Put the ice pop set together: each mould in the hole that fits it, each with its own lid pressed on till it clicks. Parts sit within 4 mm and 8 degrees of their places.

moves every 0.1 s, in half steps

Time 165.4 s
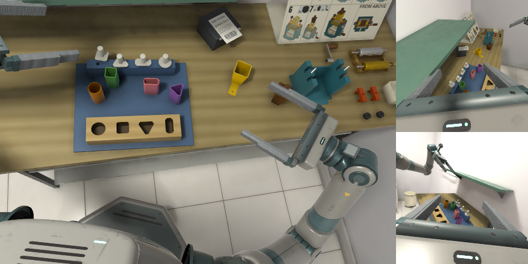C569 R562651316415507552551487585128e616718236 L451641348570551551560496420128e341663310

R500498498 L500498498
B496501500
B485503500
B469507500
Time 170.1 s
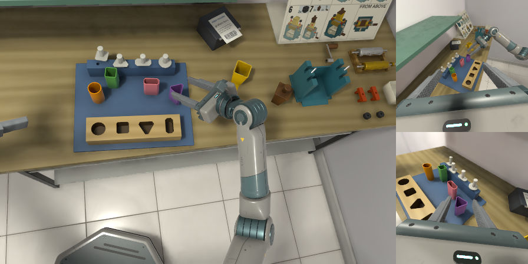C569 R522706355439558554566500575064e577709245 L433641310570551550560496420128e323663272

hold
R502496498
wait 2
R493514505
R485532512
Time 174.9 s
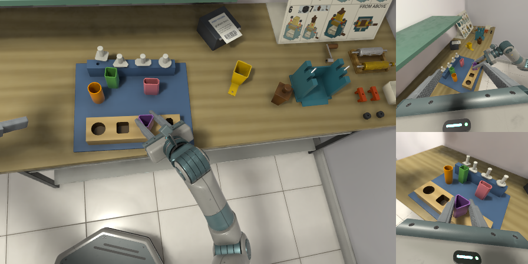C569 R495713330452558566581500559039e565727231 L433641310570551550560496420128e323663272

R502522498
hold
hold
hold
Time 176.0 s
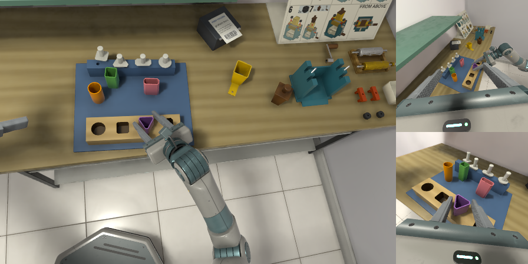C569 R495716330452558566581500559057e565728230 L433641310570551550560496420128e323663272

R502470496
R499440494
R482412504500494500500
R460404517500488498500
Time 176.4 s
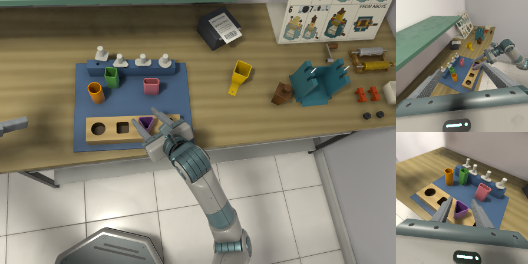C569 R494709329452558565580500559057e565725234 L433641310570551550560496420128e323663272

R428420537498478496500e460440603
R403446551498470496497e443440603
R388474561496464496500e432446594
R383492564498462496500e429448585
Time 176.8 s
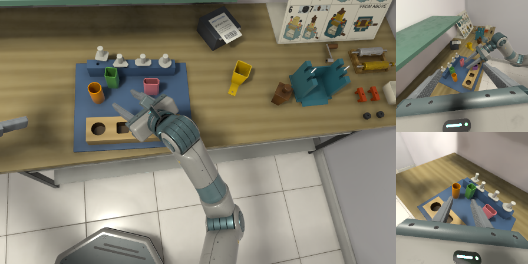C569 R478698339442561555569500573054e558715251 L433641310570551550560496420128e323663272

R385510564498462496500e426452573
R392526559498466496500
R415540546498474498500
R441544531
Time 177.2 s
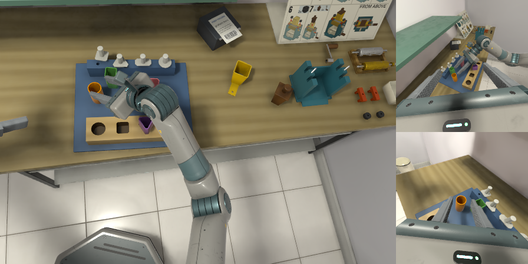C569 R461703348435563541554500584054e546708262 L433641310570551550560496420128e323663272

R472534515500494500500
R489518505
hold
hold
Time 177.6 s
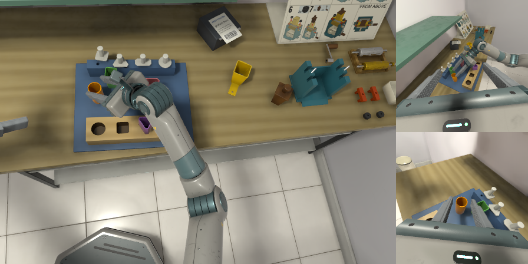C569 R458706350434563541552500585054e543708263 L433641310570551550560496420128e323663272

hold
R492514503
R485532510
R476550515
R474556515
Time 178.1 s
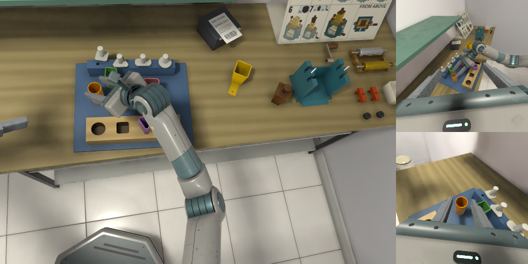C569 R456711351434563541552500585054e542710262 L433641310570551550560496420128e323663272

R475548513
R483536508
R491520505
hold
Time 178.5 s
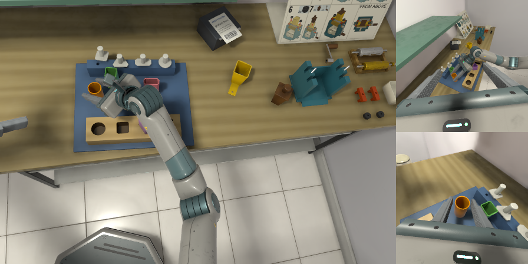C569 R452718353434563541552500585054e539711261 L433641310570551550560496420128e323663272

hold
R502498498500500500481
hold
hold
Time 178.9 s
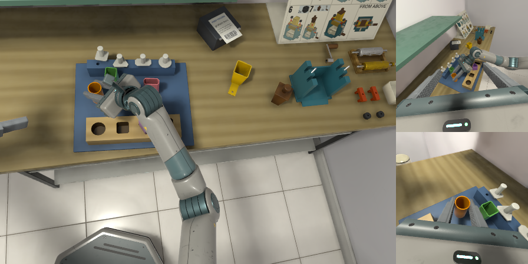C569 R452718354434563541552500585039e538712261 L433641310570551550560496420128e323663272

hold
hold
R502498496502500500495
hold
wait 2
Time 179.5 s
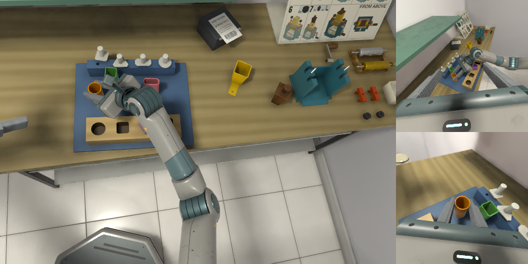C569 R452718354434563541552499585039e539712261 L433641310570551550560496420128e323663272

hold
R502470498e493490511
R501442494
R503412477500498500500
R507402455500494500500
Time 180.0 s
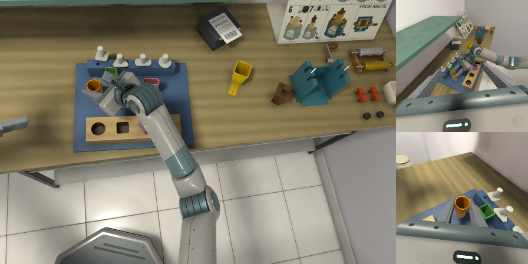C569 R452711353434563541552499585039e538710263 L433641310570551550560496420128e323663272

R513420422500492500500
R518448395498492500500e534516480
R520478377498492502500e538536461
R520498375498492502500e537546451
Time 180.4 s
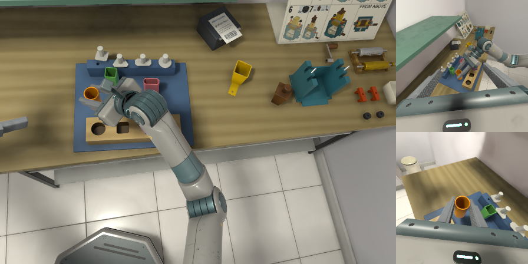C569 R454701338433563539549499587039e544710261 L433641310570551550560496420128e323663272

R516514395e531542452
R511522424498494500500e522534461
R507520457
hold
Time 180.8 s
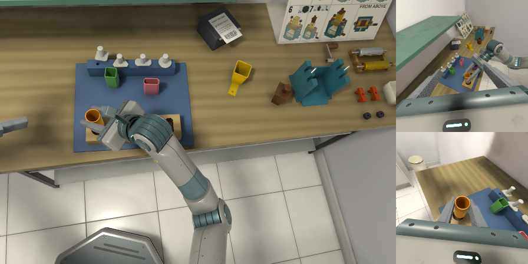C569 R456704324431563536546500589039e548716254 L433641310570551550560496420128e323663272

R503504492500500500500
hold
hold
R502498498
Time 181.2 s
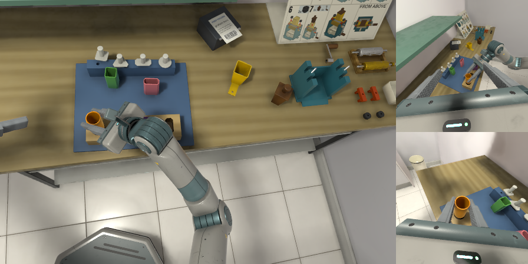C569 R457704323431563536546500589039e549717253 L433641310570551550560496420128e323663272

R500500498
R500506500
R500514500502498500500
R500520500
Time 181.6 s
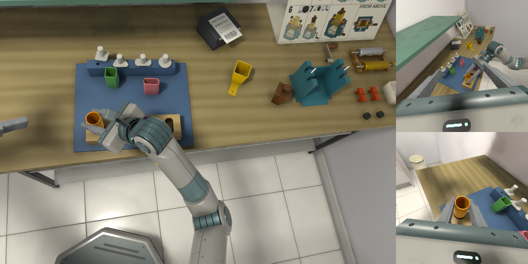C569 R456705323431563536546500589039e549718253 L433641310570551550560496420128e323663272

R502528498
R502532498
R502536496
R502538496
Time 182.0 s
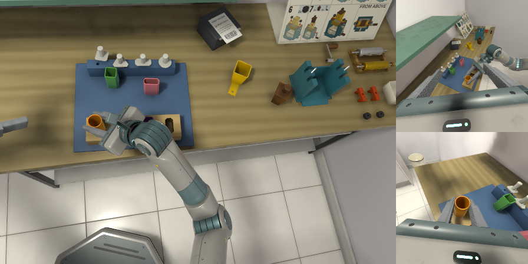C569 R456711324431563536546499589039e549720250 L433641310570551550560496420128e323663272

R500534498
R500526498
R502516498
R502508498
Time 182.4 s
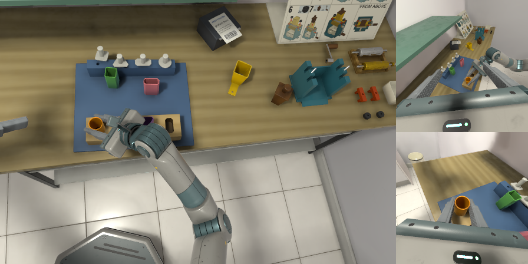C569 R456716323431563536546499589039e550722248 L433641310570551550560496420128e323663272

hold
hold
R502498498500502500518
hold
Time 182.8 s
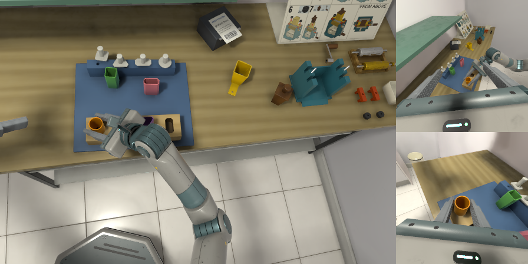C569 R456716324431563536546499589057e550722247 L433641310570551550560496420128e323663272

R502498498500500500500
hold
hold
hold
R502470498
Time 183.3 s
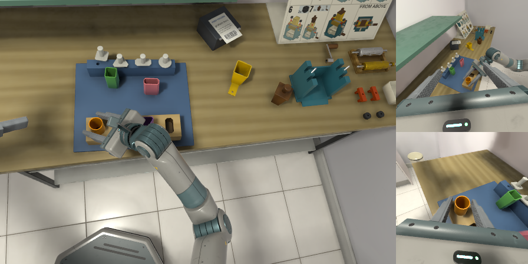C569 R456716324431563536546500589057e550722247 L433641310570551550560496420128e323663272

R504438496
R510400497500498500500e498454551
R516382500500494500500e501438562
R527372509500486500500e508422570
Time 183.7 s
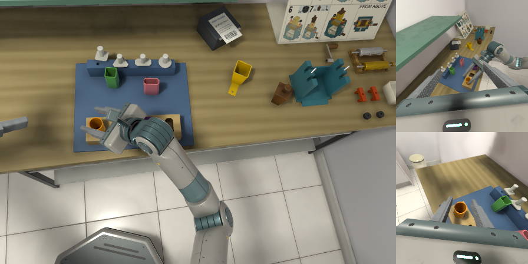C569 R457704324431563535545499589057e550716254 L433641310570551550560496420128e323663272

R539376520500478500497
R558394536500474500500
R577416554500472500497
R590444566500472500500
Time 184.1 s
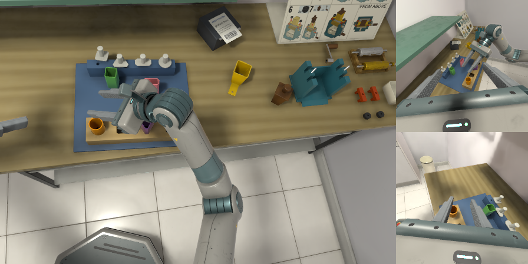C569 R466686329427563526533499594052e554702264 L433641310570551550560496420128e323663272

R597468575500472500500e528430533
R602484579500474500500e522434530
R602494581500474500500e514428533
R602500581500474500500e508418535
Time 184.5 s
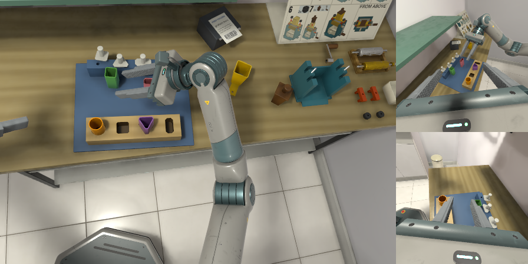C569 R482682342424563513517500599052e559690270 L433641310570551550560496420128e323663272

R600508581500474500496e498410538
R591530574502476500500
R578552566502478498496
R556580550502482498500
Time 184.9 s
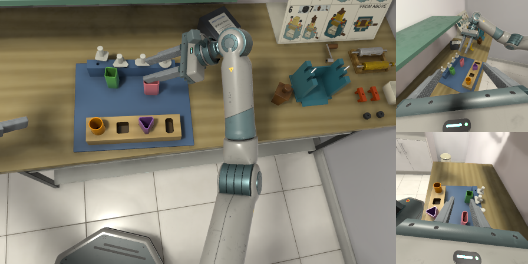C569 R497685355422563501502500600047e558676276 L433641310570551550560496420128e323663272

R539602538502488498500
R519608522
R507594509
R502562502
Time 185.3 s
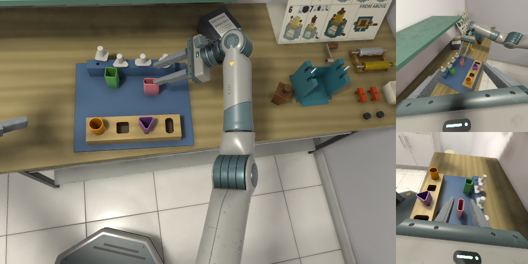C569 R502700361422563497496500600047e554673278 L433641310570551550560496420128e323663272

R500532498500500498500
hold
hold
hold
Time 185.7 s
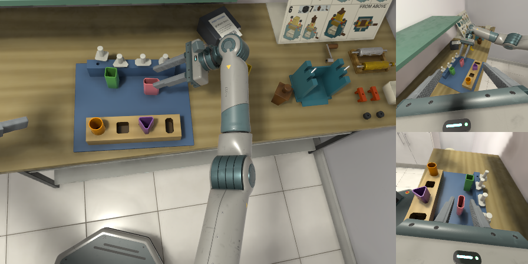C569 R501706361423563497496500600047e553674278 L433641310570551550560496420128e323663272

hold
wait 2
R501498494
hold
hold
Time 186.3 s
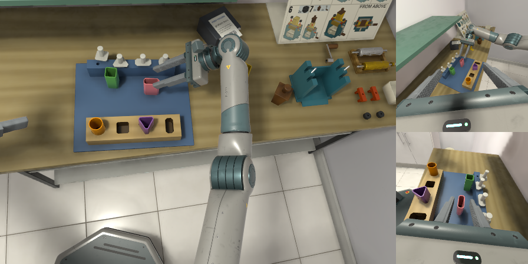C569 R501706361423564497496500600047e553674278 L433641310570551550560496420128e323663272

hold
R491514495
R479532494
R469550493
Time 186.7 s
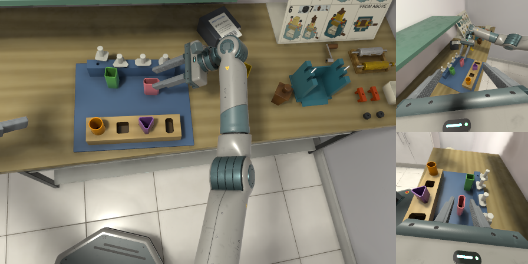C569 R501707361423563497496500600047e553675278 L433641310570551550560496420128e323663272

R467554494
R471548495
R479536494
R487520495
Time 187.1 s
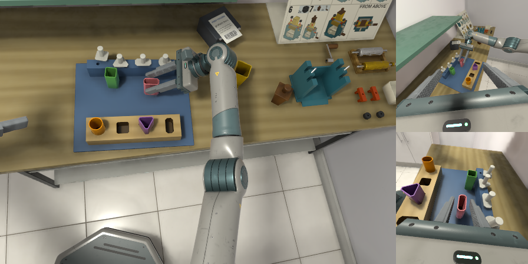C569 R496716360423563496496500600047e550680277 L433641310570551550560496420128e323663272

hold
hold
R502498496500500500473
hold
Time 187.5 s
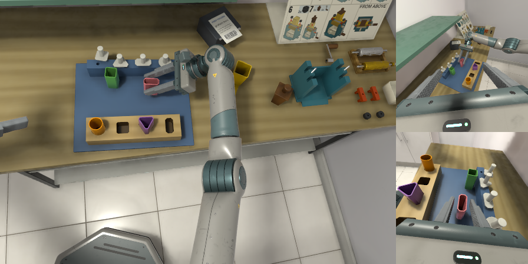C569 R494718360423563497496500600035e549680277 L433641310570551550560496420128e323663272

hold
R502498496502500500495
hold
hold
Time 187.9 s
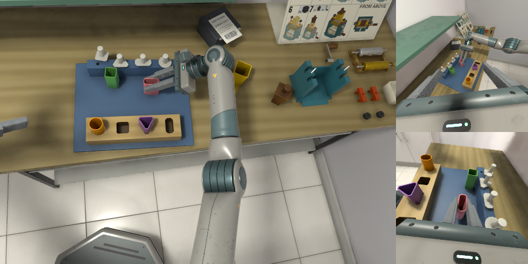C569 R494718360423564497496500600023e549681277 L433641310570551550560496420128e323663272

hold
R502466496500502500500
R503438494500506500500e508496501
R505422491500518500500e530520482
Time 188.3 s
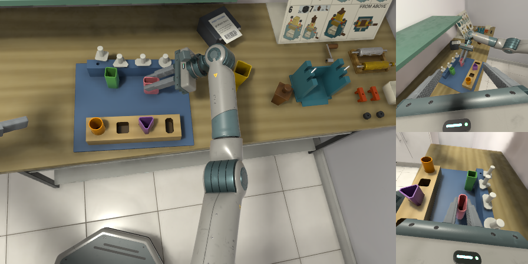C569 R494716360423564497496500600023e551681277 L433641310570551550560496420128e323663272

R509432489500532502500
R512446484500544502500
R514456480500548502500
R515464474500550502500
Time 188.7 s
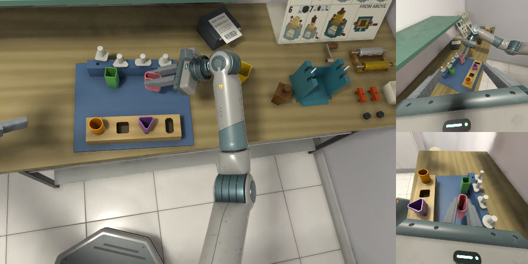C569 R496705359425564515519499598023e560690269 L433641310570551550560496420128e323663272

R517472470500550502500
R518480468500550504500
R522486465500548502500e530558442
R522492465500548502500
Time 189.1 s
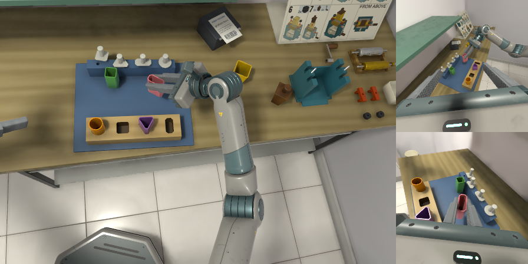C569 R499701354432564536546499589023e567700259 L433641310570551550560496420128e323663272

R524496463500548502500
R524498463500550502500
R524498463500550502500
R526498463498550500500
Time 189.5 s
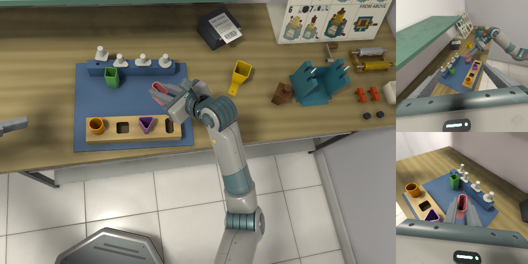C569 R503701348444563554569500572023e570709250 L433641310570551550560496420128e323663272

R526498463498550500500
R526498463500550500500
R526498463500550500500
R526498463500550500500e474534483
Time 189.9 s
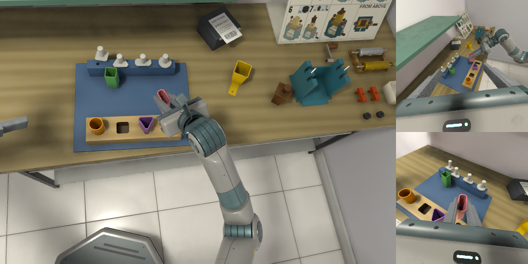C569 R507701343460563566585500552023e570714245 L433641310570551550560496420128e323663272

R528498463500550500500e466532488
R528502461500550500500e473524491
R529504458500548500500e497506494
R525514457500538500500e523494491
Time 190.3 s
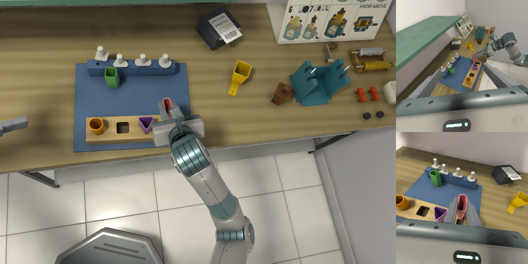C569 R511701336483563576597500522023e566718243 L433641310570551550560496420128e323663272

R524520461500526500500e539488485
R517518472e533492486
R510510485498506500500e519494494
hold
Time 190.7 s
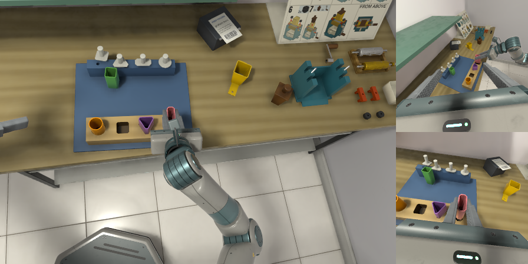C569 R514704331492563577599500511023e571717241 L433641310570551550560496420128e323663272

hold
hold
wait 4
R502500498
hold
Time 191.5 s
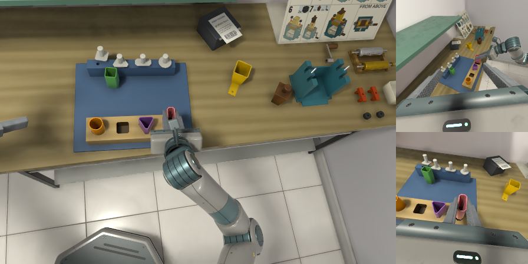C569 R514704331492564577599500510023e571717241 L433641310570551550560496420128e323663272

hold
R502504500
R502510500502500502500
R502518500
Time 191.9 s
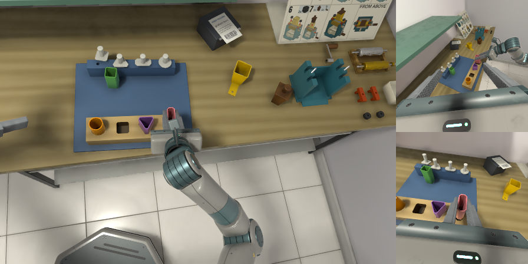C569 R515706332492563577599500510023e571717241 L433641310570551550560496420128e323663272

R502522498
R502528498
R502534498
R500538498
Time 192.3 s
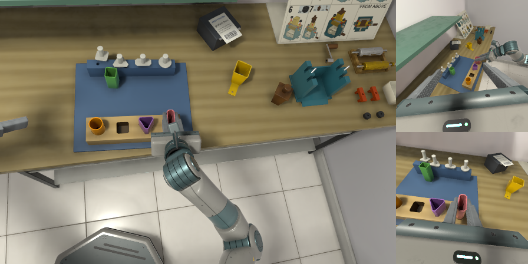C569 R515711332492563577599501510023e572720237 L433641310570551550560496420128e323663272

R502538496
R502532498
R502524496
R502512498
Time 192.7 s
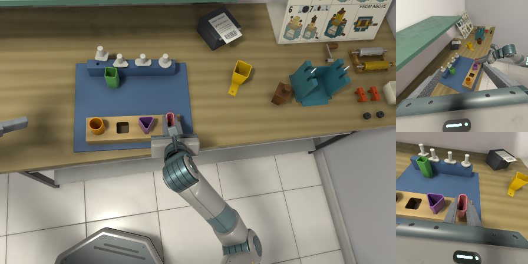C569 R515716332492563577599501510023e572722233 L433641310570551550560496420128e323663272

hold
hold
R502500498500500500518
hold
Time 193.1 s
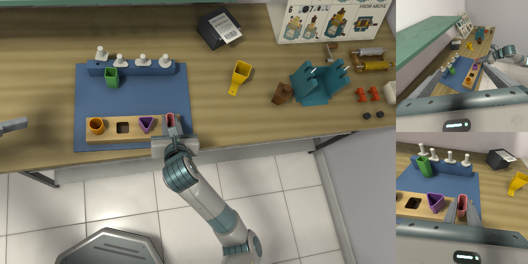C569 R515716332492563577599501510039e572723233 L433641310570551550560496420128e323663272

hold
hold
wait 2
R502472496
R502442496
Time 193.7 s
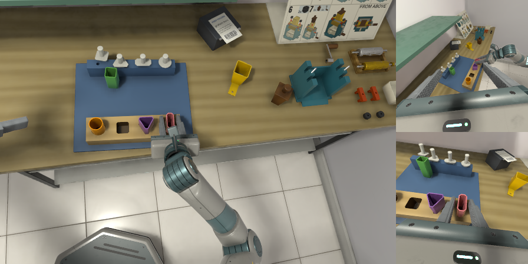C569 R515715331492563577599501510041e572722233 L433641310570551550560496420128e323663272

R498406496
R492384497500502500500e514420585
R482374502e528384603
R469374512500504500503e533354613
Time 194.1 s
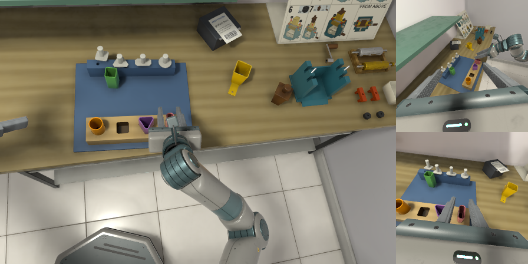C569 R513696332492563578600500509041e574712245 L433641310570551550560496420128e323663272

R449392526500506500500e515348613
R428412540500506500503e492350608
R409442551e471364596
R398466560500504500500e454372588
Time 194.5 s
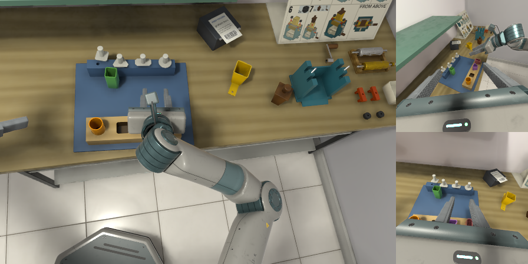C569 R500683339495563578600500506045e574687264 L433641310570551550560496420128e323663272

R393484565500504500500e444388577
R393494567500506500500e426402571
R393504567500504500503e412438558
R395516566500504502504e401458550
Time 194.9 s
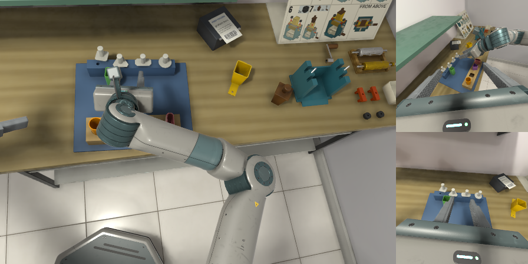C569 R482682350499563578600499502049e562670276 L433641310570551550560496420128e323663272

R403540564500504502500e405490535
R414564558502504502500e414516522
R435592548e432542508
R456606537e454540501
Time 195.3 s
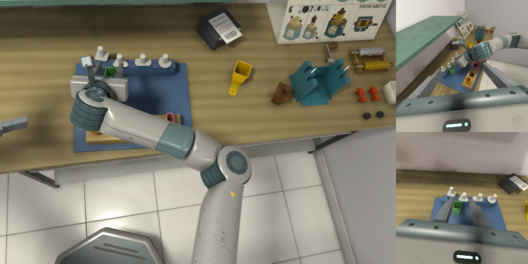C569 R469693360501563578600500500049e548670281 L433641310570551550560496420128e323663272

R477598525e480526498
R490580515e492518497
R496550504
hold
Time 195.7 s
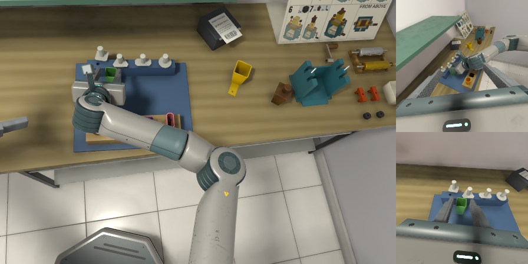C569 R466706363500562578600500500049e545673280 L433641310570551550560496420128e323663272

R502506498500500500500
R502500498
hold
hold
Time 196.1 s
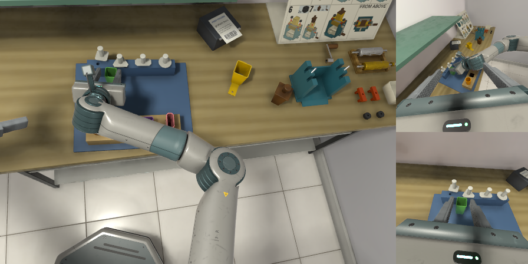C569 R466706363500563578600500500049e545674280 L433641310570551550560496420128e323663272

R501514508
R502532518
R501550528
R501556530
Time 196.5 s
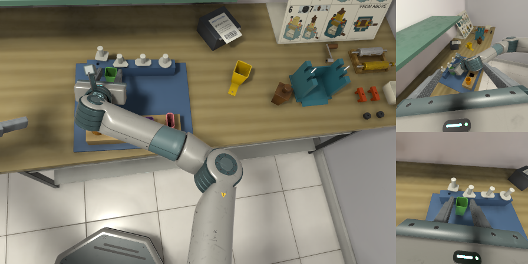C569 R466712367500563578600500500049e544676280 L433641310570551550560496420128e323663272

R501548526e486516498
R502534520e490502501
R501518510e494494503
hold
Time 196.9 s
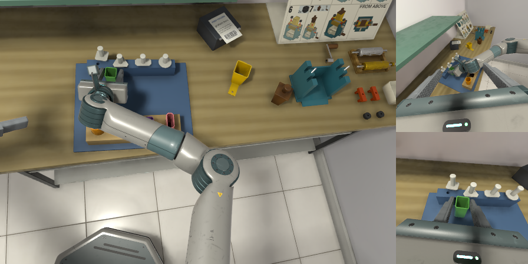C569 R467718370501563578600500500049e543677280 L433641310570551550560496420128e323663272

hold
R502498498500500500483
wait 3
R502498498500500500495
hold
hold
